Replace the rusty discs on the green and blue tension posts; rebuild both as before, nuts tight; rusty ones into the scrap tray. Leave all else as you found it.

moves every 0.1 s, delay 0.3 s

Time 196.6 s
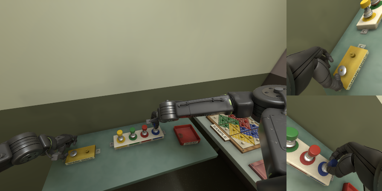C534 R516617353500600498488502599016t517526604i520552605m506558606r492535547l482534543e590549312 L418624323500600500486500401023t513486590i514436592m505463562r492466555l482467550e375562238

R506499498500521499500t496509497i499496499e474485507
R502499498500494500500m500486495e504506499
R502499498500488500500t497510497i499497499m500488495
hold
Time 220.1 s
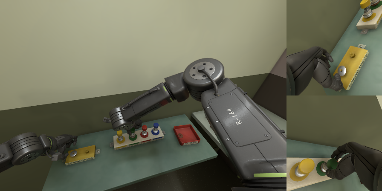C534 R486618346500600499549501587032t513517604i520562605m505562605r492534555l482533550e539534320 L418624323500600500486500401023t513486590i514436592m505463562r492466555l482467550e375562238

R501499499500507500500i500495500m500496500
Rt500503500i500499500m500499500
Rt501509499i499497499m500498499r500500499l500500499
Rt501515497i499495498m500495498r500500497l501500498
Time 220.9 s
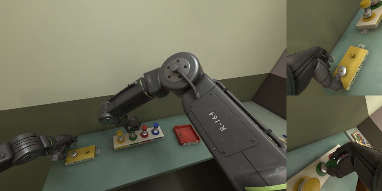C534 R486617346500600500584500555022t513522605i520555605m505557605r492534554l482533549e525529315 L418624322500600500486500401023t513486590i514436592m505463562r492466555l482467550e375562238

R501499500500462500500i498492498r500500498l500500498
R501500499500446500500e537493507
R501500499500435500500r500500498l500501498e553500512
R501500498499430501500e569514516
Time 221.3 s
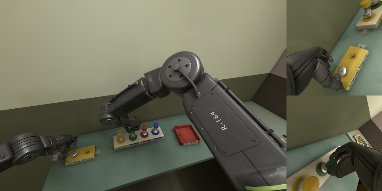C534 R486617346500600500578500562020t513522605i520554605m505556605r492534551l482533546e527529315 L418624323500600500486500401023t513486590i514436592m505463562r492466555l482467550e375562238

R501499498499429501500e580528515
R501499499500428501500m500493498r500501499l500501499e583536510
R502499499501428501500e573533503
R502500499501429501500e561523497
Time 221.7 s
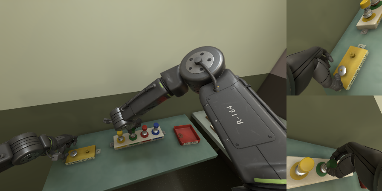C534 R486617346501600499524500597021t513521605i520554605m505555605r492534549l482534544e541528318 L418624323500600500486500401023t513486590i514436592m505463562r492466555l482467550e375562238

R502500499501435501500
R502500499500443502500r499501499
R502499500500450502500e511500497
R501499502500453502500e516524501
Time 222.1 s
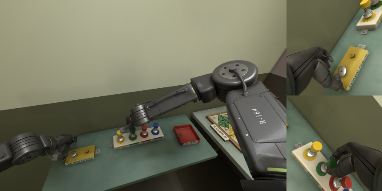C534 R486617345502600499446502584021t513522605i520554605m505556605r492534548l482535543e565537320 L418624323500600500486500401023t513486590i514436592m505463562r492466555l482467550e374562238

R501500502500453502500e519550504
R501500501500450502500
R502500501499444502500t499515495r500501499
R501499500499437502500
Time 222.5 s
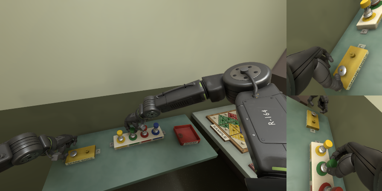C534 R486617345502600500407502537021t513522605i520555605m505556605r491535547l482535543e571538319 L418624323500600500486500401023t513486590i514436592m505463562r492466555l482467550e375562238

R501499500498440502500
R501499499498449502500t497512497i499492498m499494498e464517509
R501499499498468502500t499505499i500496499m500497499
R500499500499487501500t500499500i500501500m501500500
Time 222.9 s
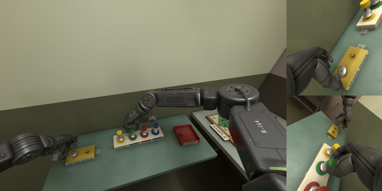C534 R486617346502600501403503478021t515523604i520556606m505556605r491536547l482535543e572555321 L418624323500600500486500401023t513486590i514436592m505463562r492466555l482467550e374562238

R500499500499504500500m501501500
R501499500500516500500t500499500i499502500m500502500
R501500499500534500500t500498500i500502500m500502500
R501500499500550500500t500496500i500505500m500504500r500500501e530480492
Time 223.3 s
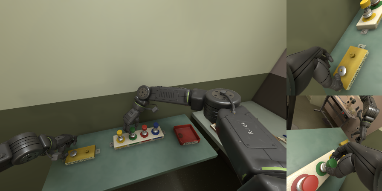C534 R486616346500600500421500438022t515521605i521556606m505557606r491536547l482535543e564559323 L418624323500600500486500401023t513486590i514436592m505463562r492466555l482467550e375562238

R501499499500558500500t499496500l500499503
R501498498500557501500t498498500r500498505
R500498498500553502500i500500499r500499503l501498503
R500499497500550502500r500498504l501499504e495463496
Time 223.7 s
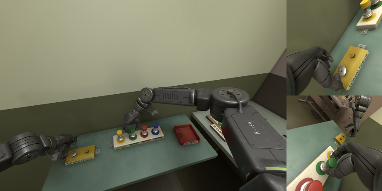C534 R486617346501600501406501466028t515519604i520560606m506560606r491536547l482535543e570556321 L418624322500600500486500401023t513486590i514436592m505463562r492466555l482467550e374562238

R500499497499548502500r500498503e499485498
R500498497500549501500r500499503
R500498500501556501500l500500501
R499498501502564501500l500500501
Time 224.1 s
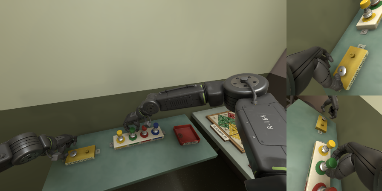C534 R486617346502600500404502528032t513517604i520562605m506562606r492534551l482533547e573543319 L418624323500600500486500401023t513486590i514436592m505463562r492466555l482467550e374562238

R499497502502569501500r500501501e464507510
R499497501502572501500e447493509
R499498500502573500500e430474504
R500498500502573499500r500500501e419463496
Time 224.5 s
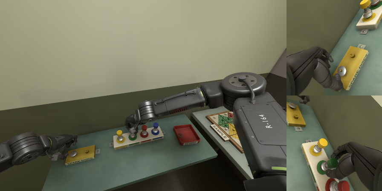C534 R486617345502600498437503577032t513517604i520562605m506562606r492533554l482533550e571545320 L418624323500600500486500401023t513486590i514436592m505463562r492466555l482467550e374562238

R501498500502573498500e415459487
R502497500502572498500t500502500i500499501m499497500e419468482
R501497500502563499500t500505500i500496501m499494500e433479481
R500497499502550499500e450488483
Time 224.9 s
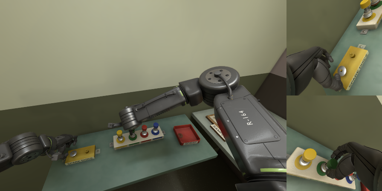C534 R486617345499600498512502599032t513517604i520562605m506562606r492534555l482533550e552539322 L418624323500600500486500401023t513486590i514436592m505463562r492466555l482467550e374562238

R500497499501532500500t499500500i500494500m500494500e467494488
Rt500499500i500493500m500494500
Ri500493500m500499499
hold
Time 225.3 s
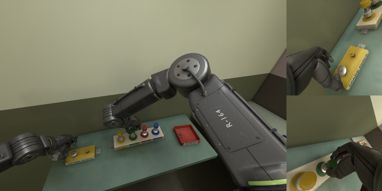C534 R486617346500600500575500566026t513520605i520559606m505557606r492534556l482533550e530530317 L418624323500600500486500401023t513486590i514436592m505463562r492466555l482467550e375562238

Rt500507499i499496499m500494498r500500499
Rt501513497i498494497m500491497r500500498l500500498
R500500499500495500500t501516496i498492497m500489497r500500497l501500498
R501500499500484500500i499491497m500490496l501500498
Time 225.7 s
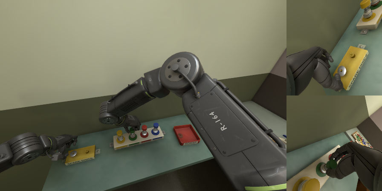C534 R486617346500600500584500555024t513519605i521554606m505556606r492534556l482533550e526529315 L418624322500600500486500401023t513486590i514436592m505463562r492466555l482467550e374562238

R501499499500469500500i499491497r500500498l501500498
R501500499499451500500r500500498e528489504
R501500499499439500500t501513497i498493498r500500498l500500498e547497510
R501499498499432500500t501515496r500500498l500500498e563508514
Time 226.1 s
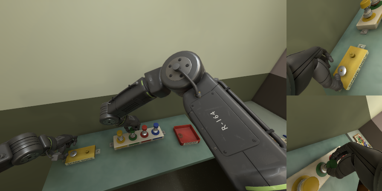C534 R486617346500600501578499563020t513521604i521553606m505555606r492534553l483533548e526529315 L418624322500600500486500401023t513486590i514436592m505463562r492466555l482467550e375562238

R501500498500429501500r500500498e577524516
R501499498500429501500r500500498l500501498e582534513
R502499498500428501500r500501498e578535506
R502499498501428501500e567528499
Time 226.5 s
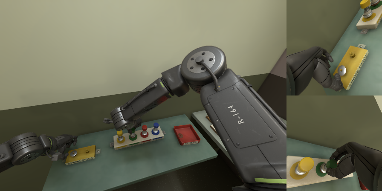C534 R486617346501600499522501598021t513521604i520553606m505555605r492533550l482533545e539527317 L418624323500600500486500401023t513486590i514436592m505463562r492466555l482467550e375562238

R502500499501432501500e549515495
R502500499501440501500
R503500500500448502500t500514496i499491497r500501499l500501499e512497496
R502499501500453502500e512513500
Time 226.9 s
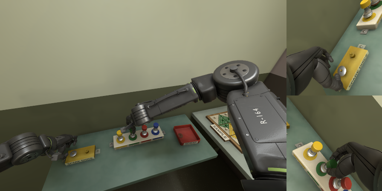C534 R486616345502600499444502583021t513521604i520554606m505555606r492534548l482534544e563536320 L418624322500600500486500401023t513486590i514436592m505463562r492466555l482467550e374562238

R501499501500453502500e518541503
R501499501500452502500e515557505
R502499501499447501500i498492498r499501499
R502499501499439501500
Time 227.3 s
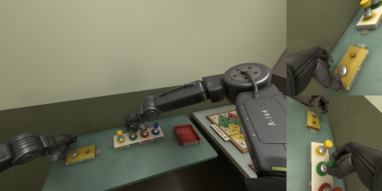C534 R486617345502600500407502536020t513521604i521554606m505555606r492535547l482535543e571537319 L418624323500600500486500401023t513486590i514436592m505463562r492466555l482467550e375562238

R502499500498438502500
R502499500498445503500e466521509
R502499500498460502500t498507498i499495498m500495498
R501499500499480501500t500501500i500499500m500499500
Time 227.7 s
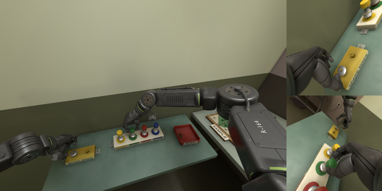C534 R486616346503600502403503476020t515522604i521555606m506555605r491536547l482535543e573554321 L418624323500600500486500401023t513486590i514436592m505463562r492466555l482467550e374562238

R501499500499498500500t500499500i500501500m500501500
R501499500499511500500t500498500i500501500m500501500
R502500500499526500500t499498500i500502500m500501500
R501500499500544500500t500497500i500502500m500502500e527483493
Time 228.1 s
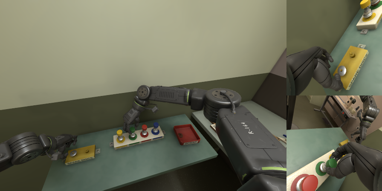C534 R486616346500600501421501439022t515521604i521556606m506556606r491536547l482535543e564559323 L418624323500600500486500401023t513486590i514436592m505463562r492466555l482467550e375562238

R501500499500556500500t499496500i499507499m500505499r500500501l500499502
R501498498500558501500t498498500r500498505l500498505
R500498498500555502500i499503499r500499504l500499503e507454493
R500498497500551502500i500499500r500499506e496457495
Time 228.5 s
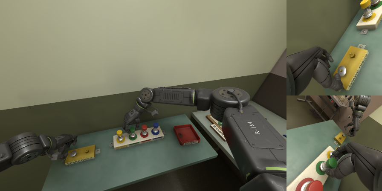C534 R486617346502600501405502468028t515518604i521559606m506559606r491536547l482535543e569557322 L418624322500600500486500401023t513486590i514436592m505463562r492466555l482467550e374562238

R500498497499548502500i500498500l501500501e498477497
R500498497500548501500r500499504e501501500
R500498499500552501500r500500502
R500498501502561501500l500500501
